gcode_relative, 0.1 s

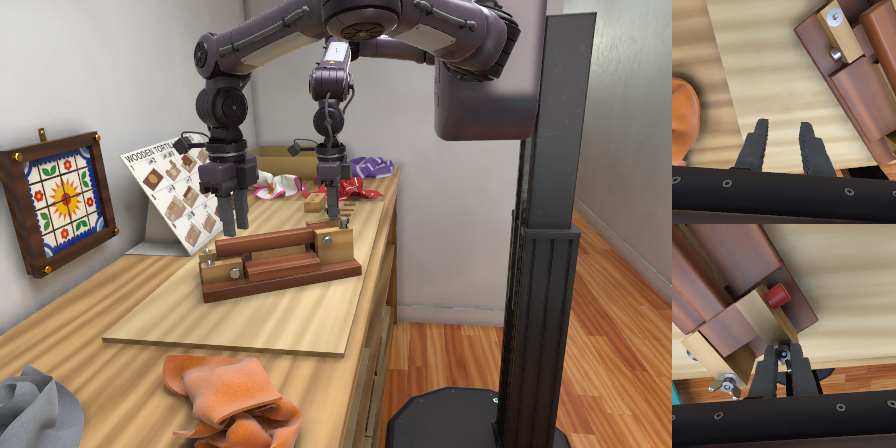R 369 48 952, 0 0 -100, -1 -100 0, 12. L 495 333 1010, 0 -1 -100, -23 -97 1, 31. Base. Camera 176 1091 1279, 17 -93 -32, -99 -16 -4

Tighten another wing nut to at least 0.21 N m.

T1 G91 G1 X0.0 Y0.0 Z0.0 A-0.1 B0.1 C-12.0 S0.0
